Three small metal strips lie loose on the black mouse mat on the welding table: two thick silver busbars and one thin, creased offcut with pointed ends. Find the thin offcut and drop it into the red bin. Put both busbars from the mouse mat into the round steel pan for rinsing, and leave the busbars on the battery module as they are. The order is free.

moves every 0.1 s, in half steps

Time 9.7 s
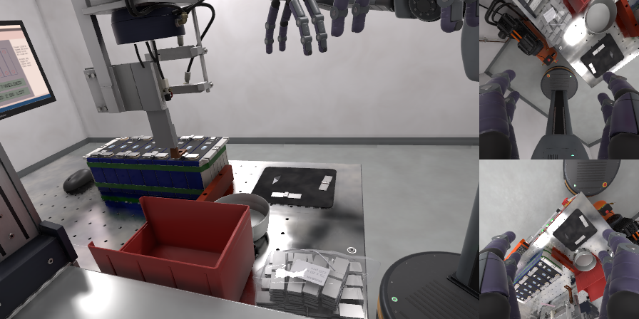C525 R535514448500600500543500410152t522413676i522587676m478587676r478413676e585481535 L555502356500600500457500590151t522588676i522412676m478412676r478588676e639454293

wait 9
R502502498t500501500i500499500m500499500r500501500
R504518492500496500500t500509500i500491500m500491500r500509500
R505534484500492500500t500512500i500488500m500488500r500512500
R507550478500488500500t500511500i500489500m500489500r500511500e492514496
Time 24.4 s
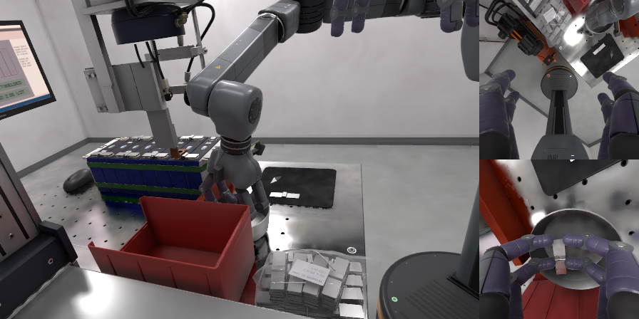C525 R485593383482597515575524438013t522483655i522515655m478518655r478484656e545491460 L555502356500600500457500590151t522588676i522412676m478412676r478588676e639454293

R500504502r500509495
hold
Rt500501500
hold
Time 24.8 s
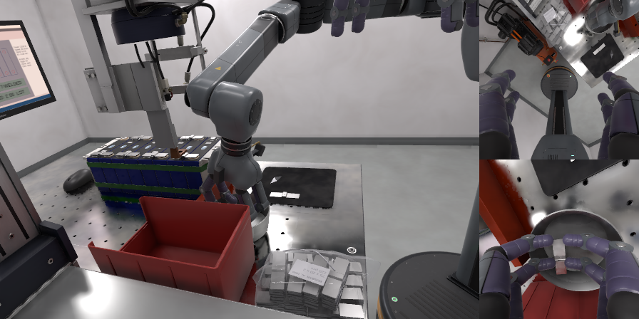C525 R485593383482597516575524438013t522483655i522515655m478518655r478484656e545491459 L555502356500600500457500590151t522588676i522412676m478412676r478588676e639454293

Ri500497499m500494498r500506497
R500498500i500499500m500498500r500502499
R500494500t500499500i500501500m500501500r500499500
R502478502t500497500i500502500m500502500r500498500
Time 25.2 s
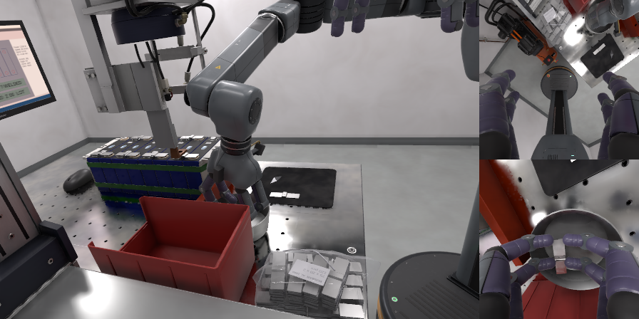C525 R485592383482597516575524438014t522482655i522515656m478518656r478484656e545491459 L555502356500600500457500590151t522588676i522412676m478412676r478588676e639454293

R506460502t500496500i500504500m500504500r500496500
R514450503t500495500i500505500m500505500r500495500
R522448507500502500500t500497500i500506500m500503500r500494500
R535456512500510498500r500496500
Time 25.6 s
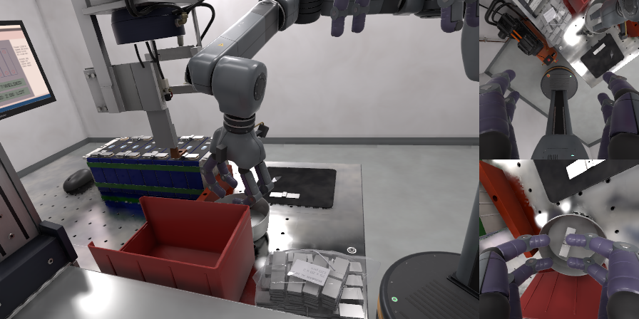C525 R489581385482597515573524436024t522478655i522521655m478523656r478479656e546486464 L555502356500600500457500590151t522588676i522412676m478412676r478588676e639454293

R545466514498522496500
R551482516496538494500
R555492518494548492500t500500501
R555498520492552492500e503494532
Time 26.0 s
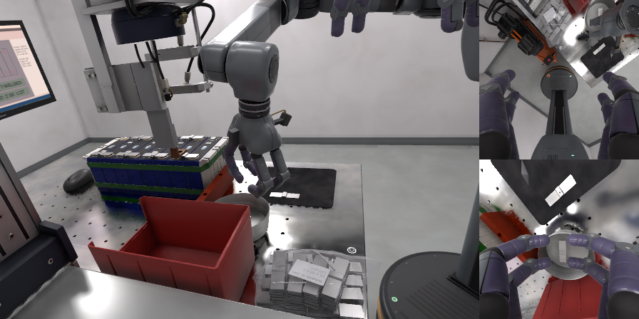C525 R501578388490598515552518416026t522477656i522523656m478523656r478477656e547483471 L555502356500600500457500590151t522588676i522412676m478412676r478588676e639454293

R555502522490552494500
R553504526490552494500
R549508532490552494500
R544516536490552496500
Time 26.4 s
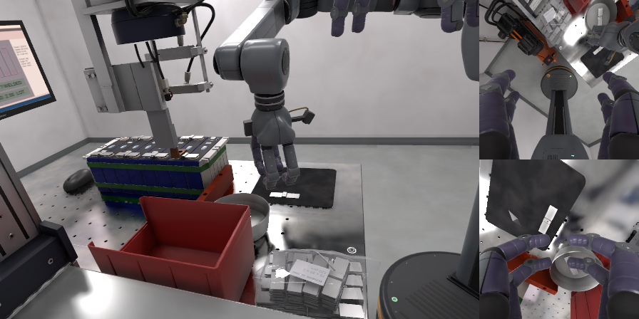C525 R512579394498600509515509402026t522477656i522523656m478523656r478477656e548482482 L556502356500600500457500590151t522588676i522412676m478412676r478588676e639454293

R538526540490552498500
R532534541490552498500
R528536535490550498500
R517526521494534500500e509506526
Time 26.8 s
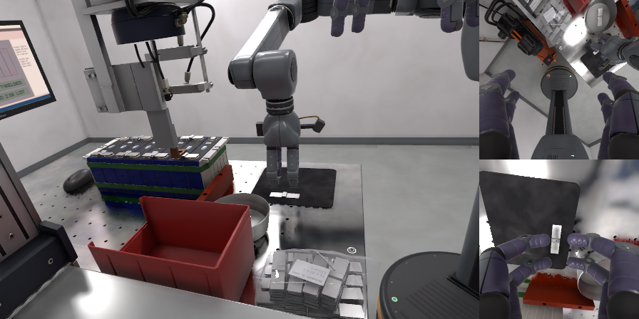C525 R519587402500600502477502403026t522477656i522523656m478523656r478477656e552486494 L555502356500600500457500590151t522588676i522412676m478412676r478588676e639454293

R506512508498516500500e504494510
R502504502498508500500
R512508491498504498500e497480486
R521512485498500496500e496438462
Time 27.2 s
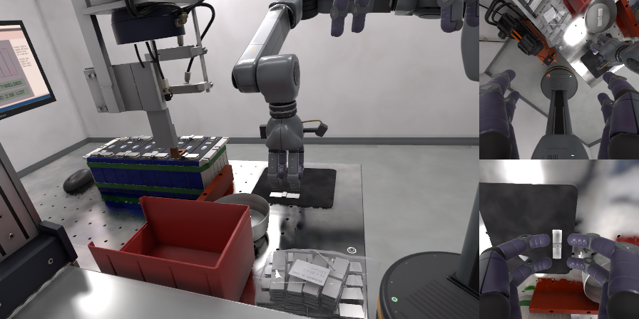C525 R521589401501600500471501404026t522477656i522523656m478523656r478477656e552483495 L555502356500600500457500590151t522588676i522412676m478412676r478588676e639454293

R512506495498504498500e502408450
R491498516500510502500e512404457
R485496517500508504500e511440475
R492498508500504502500
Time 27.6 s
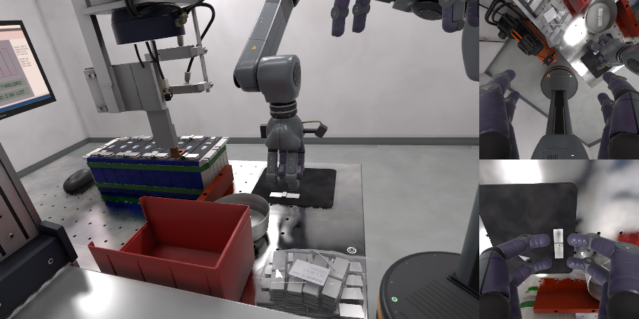C525 R520589403500600500466500406026t522477656i522523656m478523656r478477656e554466486 L556502356500600500457500590151t522588676i522412676m478412676r478588676e639454293

hold
hold
R500516500500498500500e494520504
R500532500500496500500e490538508
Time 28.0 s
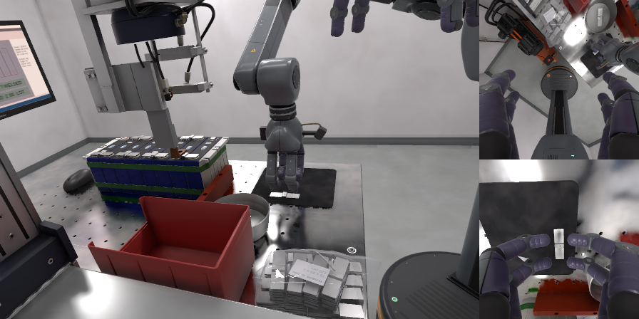C525 R520591403500600500467500406026t522477656i522523656m478523656r478477656e553467486 L556502356500600500457500590151t522588676i522412676m478412676r478588676e639454293

R498538502500496500500e490542510
R496538502500496500500e490540506
R498530502e492534502
R500522500e496524506
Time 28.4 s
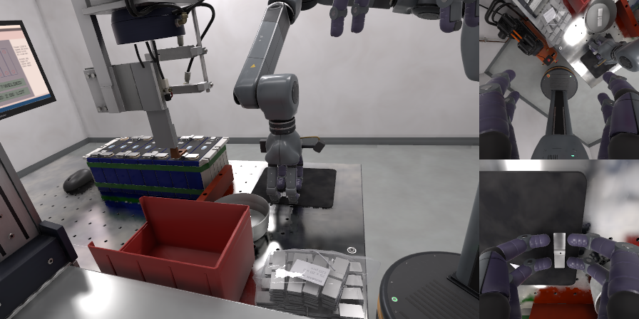C525 R519599404500600500469501405026t522477656i522523656m478523656r478477656e551476488 L555502356500600500457500590151t522588676i522412676m478412676r478588676e639454293

R502514500e498518506
R502508500e498516504
hold
hold
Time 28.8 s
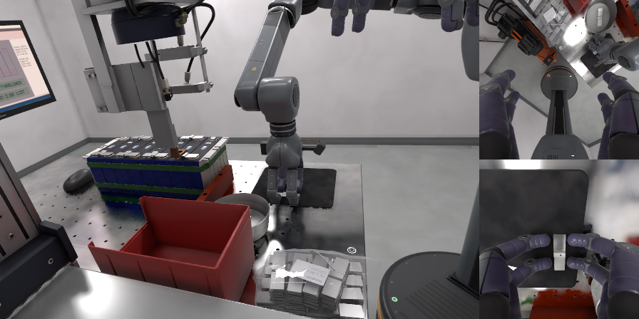C525 R520600404500600500469500405026t522477656i522523655m478523655r478477656e551479489 L556502356500600500457500590151t522588676i522412676m478412676r478588676e639454293

Ri500501501m500501501
Rr500499501
Rt500504501i500497501m500497501r500504501
R500504500t500505500i500496500m500496500
R500502500i500495500m500495500r500505500
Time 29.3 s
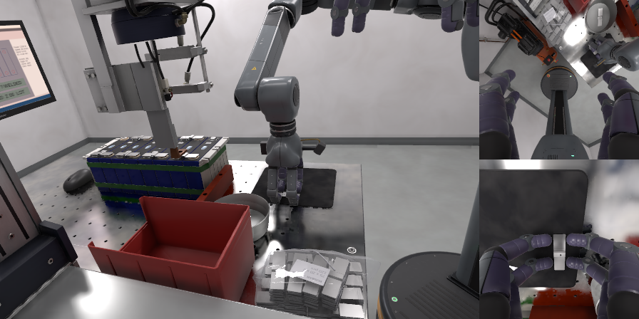C525 R520600404500600500469500405021t522481656i522520656m478520656r478480656e551479489 L556502356500600500457500590151t522588676i522412676m478412676r478588676e639454293

Rt500504500i500495500m500495500r500505500
Ri500495500m500495500r500505500
Rt500503500i500495500m500495500r500505500
R502500500t500503500
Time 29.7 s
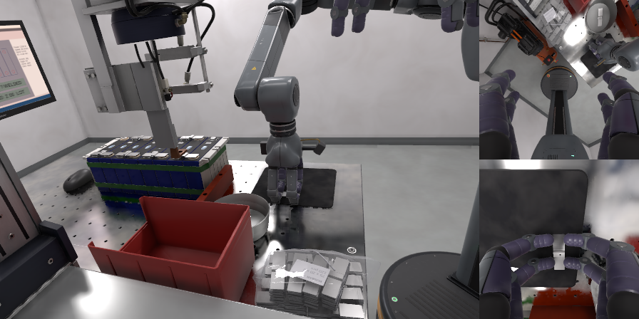C525 R520600404500600500469500405014t522483656i522516656m478516656r478483657e551479489 L556502356500600500457500590151t522588676i522412676m478412676r478588676e639454293

Rt500500499i500498499m500498499r500502499
Rt500501498i500495497m500495497r500505497
Rt500503496i500493495m500492495r500508495
R500502500500498500500t500504497i500493496
hold
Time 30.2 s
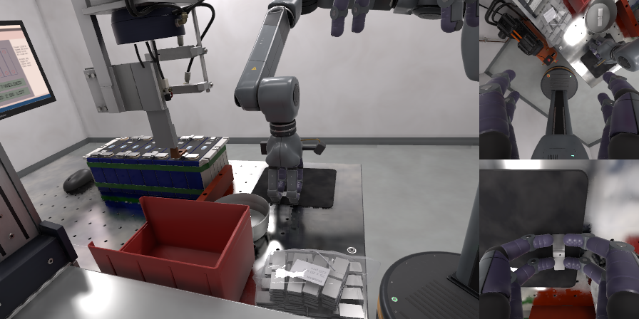C525 R520600404500600500470500405014t522483655i522516656m478516656r478483656e551479489 L555502356500600500457500590151t522588676i522412676m478412676r478588676e639454293

Rm500493496
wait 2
R500494500
R500484500e503508512
R500472498e505512522
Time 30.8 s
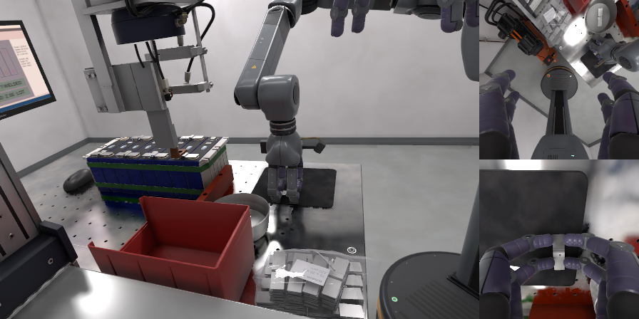C525 R519598404500600500470500405014t522483655i522516656m478516656r478483656e551479490 L555502356500600500457500590151t522588676i522412676m478412676r478588676e639454293

R500462498e505514522
R498448494500490500500e505508516
R493438486502478500500
R484438465506464498500
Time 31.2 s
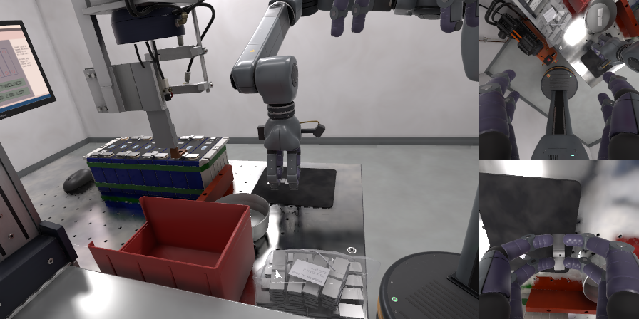C525 R519587402500600501478501402014t522483655i522516656m478516656r478483656e552480494 L555502356500600500457500590151t522588676i522412676m478412676r478588676e639454293

R474448445506454498500
R461472434506450500500
R449494430508450502500
R435502441506450502500
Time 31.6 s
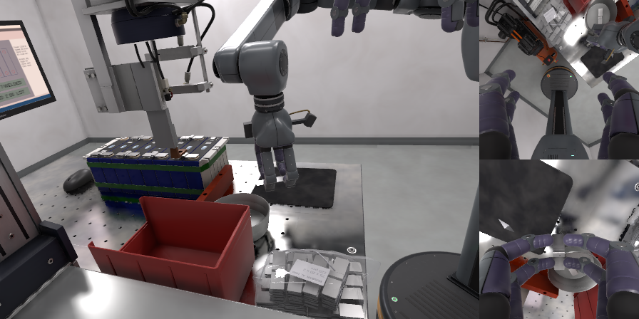C525 R510580389500600506515506401014t522483655i522516656m478516656r478483656e548479478 L556502356500600500457500590151t522588676i522412676m478412676r478588676e639454293

R426504453506450502500
R428508463504452504500
R441512471504452504500
R457510480504460504500
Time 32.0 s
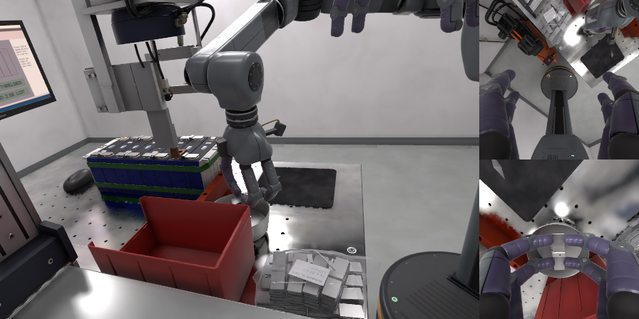C525 R495582380496599509551510414014t522483655i522516656m478516656r478483656e546484463 L555502356500600500457500590151t522588676i522412676m478412676r478588676e639454293

R471506487502472504500
R486502495500486504500
hold
hold
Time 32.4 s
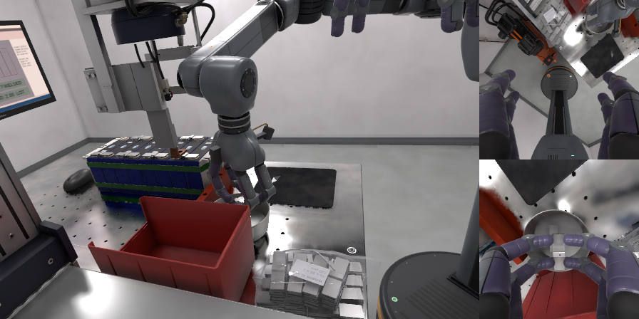C525 R491582378493599510561512422014t522483655i522516656m478516656r478483656e546485459 L555502356500600500457500590151t522588676i522412676m478412676r478588676e639454293

hold
R498512502
R498524502
R498528500
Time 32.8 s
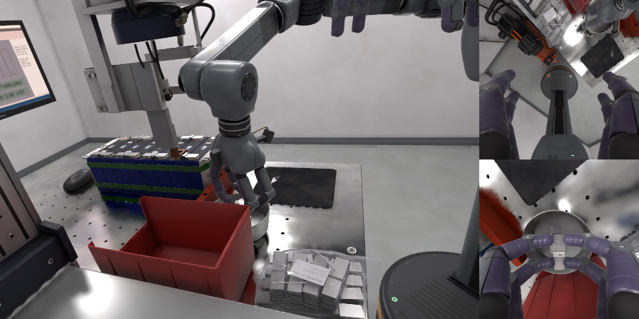C525 R491585378493599510561512422014t522483655i522516656m478516656r478483656e546487459 L556502356500600500457500590151t522588676i522412676m478412676r478588676e639454293

R498524500
R500520500t500503499
R502514500
R502508500
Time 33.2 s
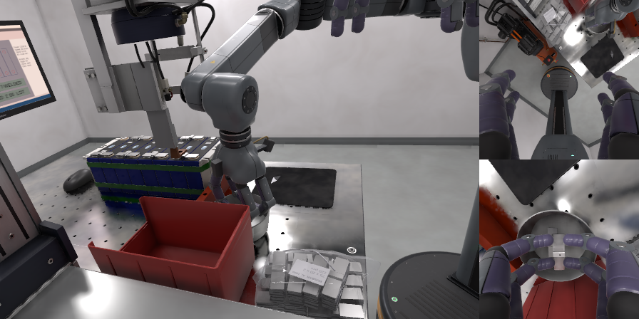C525 R491590378493599510561512422014t522483656i522516656m478516656r478483656e546489458 L555502356500600500457500590151t522588676i522412676m478412676r478588676e639454293

R500502500
hold
hold
Ri500495497m500494497r500507496
R502494500t500501499i500498499m500498499r500502499
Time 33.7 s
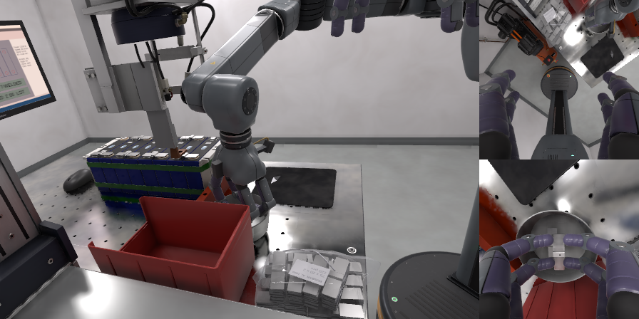C525 R491590379493599510561512422014t522483656i522516656m478516656r478483656e546489458 L555502356500600500457500590151t522588676i522412676m478412676r478588676e639454293

R504478504t500499500i500501500m500501500r500499500e502478508
R511462512t500497500i500502500m500502500r500498500e503468520
R529458533t500496500i500504500m500504500r500496500e502470548
R548464554i500504500m500504500e505468572
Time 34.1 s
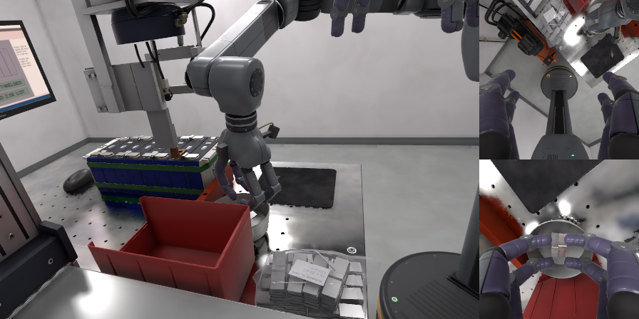C525 R495582383493599510561512422020t522480656i522518656m478518656r478480656e546484464 L555502356500600500457500590151t522588676i522412676m478412676r478588676e639454293

R557480566498496498500
R559496571498490496500i500502500m500502500
R555504574496486496500
R548510578496482494500
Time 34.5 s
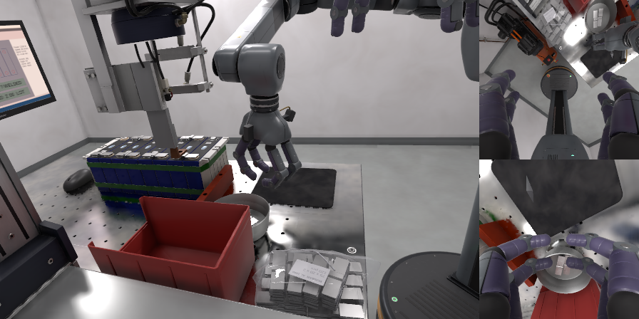C525 R508581399493600506568509427023t522479656i522521656m478521656r478479656e550479485 L555502356500600500457500590151t522588676i522412676m478412676r478588676e639454293

R540518582496480492500
R528522583496480492500
R513524573496482492500e529528573
R501524560496482494500e524532555
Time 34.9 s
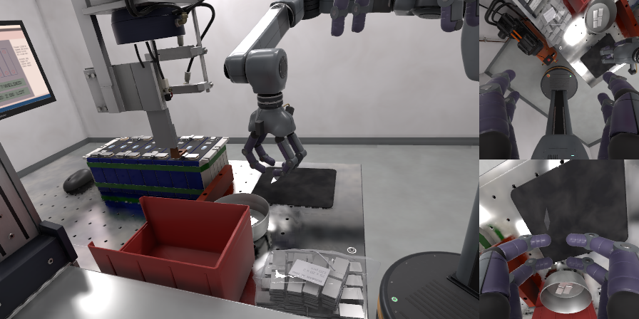C525 R513586416497600501578503438023t522479656i522521656m478521656r478479656e556484504 L556501357500600500457500590151t522588676i522412676m478412676r478588676e639454293

R494520542498484494500
R493514526500490496500
R497506512500496498500
hold
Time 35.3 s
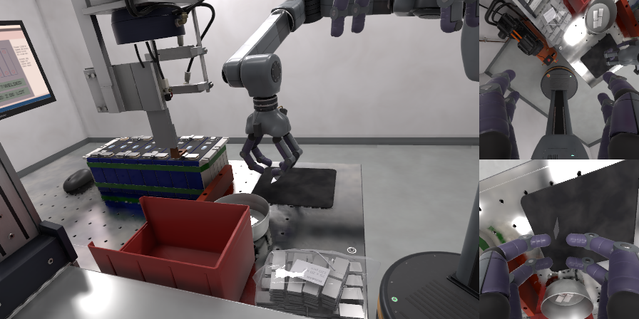C525 R512589421500600500582500443023t522479656i522521656m478521656r478479656e559487509 L555502356500600500457500590151t522588676i522412676m478412676r478588676e639454293

hold
R496516502500506500500
R494532506500512500500
R494540506500512500500
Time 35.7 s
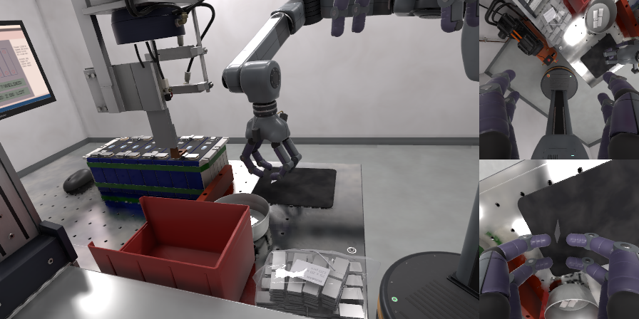C525 R511593422500600500579500439023t522479656i522521656m478521656r478479656e559488509 L555502356500600500457500590151t522588676i522412676m478412676r478588676e639454293

R494538506500510500500
R498530504500508500500
R500520502
R500514502500502500500
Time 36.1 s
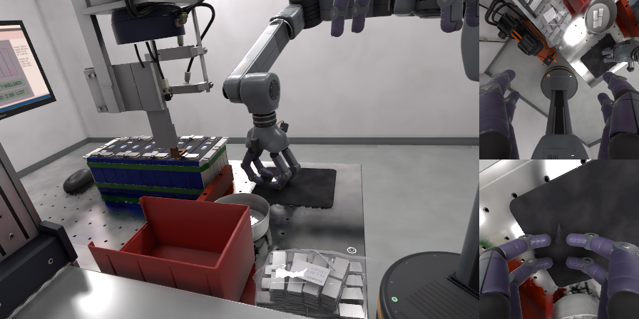C525 R511600422500600500576500435023t522479656i522521656m478521656r478479656e558490507 L555502356500600500457500590151t522588676i522412676m478412676r478588676e639454293

R498508500
hold
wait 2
R500506500t500506500i500495500m500495500r500505500
hold
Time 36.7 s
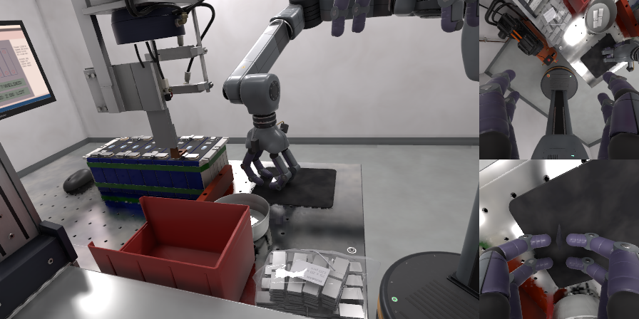C525 R511600422500600500576500435022t522480656i522520656m478521656r478480656e557491507 L556502356500600500457500590151t522588676i522412676m478412676r478588676e639454293

R500504500
Rt500503500i500495500m500495500r500505500
R500506500m500496500r500504500
Rt500502501i500496501m500496501r500504501
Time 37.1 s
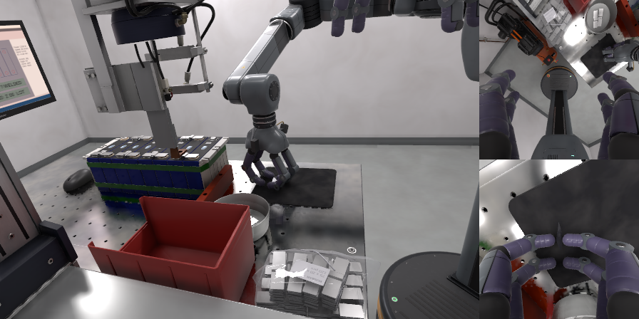C525 R510600422500600500576500435010t522485655i522515655m478515655r478485655e557491507 L556502356500600500457500590151t522588676i522412676m478412676r478588676e639454293

Rt500503501i500496501m500496501r500504501
Rt500503501i500496501m500496501r500504501
Rt500499500i500500501m500495500r500505500
Ri500500499m500495500r500505500
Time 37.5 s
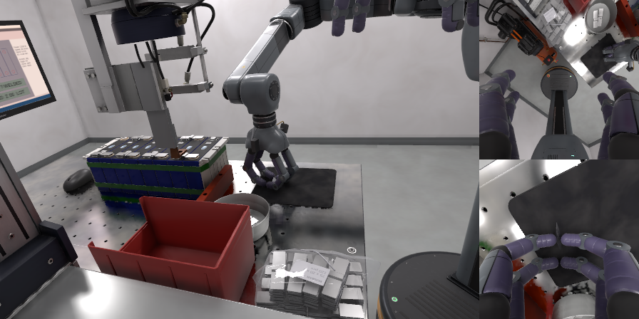C525 R511600422500600500576500435007t522487656i522513656m478510656r478490656e557491507 L556502356500600500457500590151t522588676i522412676m478412676r478588676e639454293

Rt500501499i500498499m500499499r500501499
R500506502t500504499i500495498m500498499r500502499
Ri500494498m500498498r500502498
R500504502t500503499m500497498r500503498
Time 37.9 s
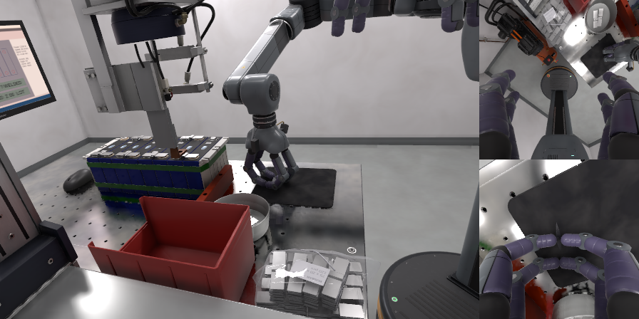C525 R511600422500600500576500435006t522488655i522513656m478509655r478492655e557491507 L556502356500600500457500590151t522588676i522412676m478412676r478588676e639454293

Rm500497498r500503498
hold
hold
R500498502
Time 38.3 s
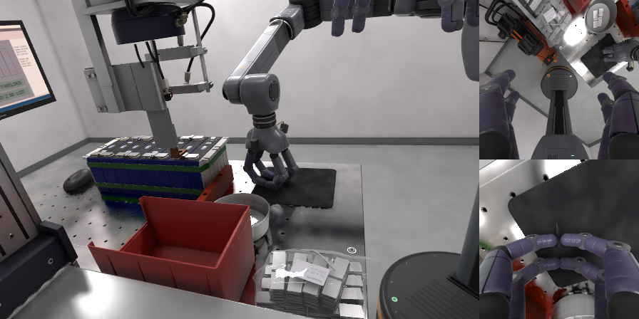C525 R511600422501600500576499435005t522488655i522512656m478508655r478492655e557491507 L556502356500600500457500590151t522588676i522412676m478412676r478588676e639454293

R502488502
R502476498502498504500
R502462494502496506500t500502500i500497499m500496499r500503499
R503448486502494508500r500504499
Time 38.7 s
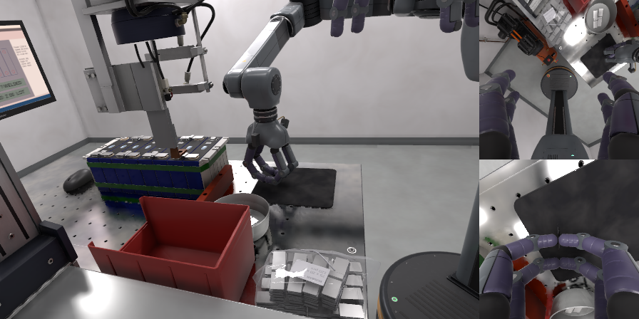C525 R511595422498600501577502436001t522489655i522509655m478508655r478492655e558489508 L555502356500600500457500590151t522588676i522412676m478412676r478588676e639454293

R501436476504494510500i500497499
R494428460504492510500t500503498m500496498
R486426447504492510500i500496498e484466465
R481434435507492512500r500504498e478464447
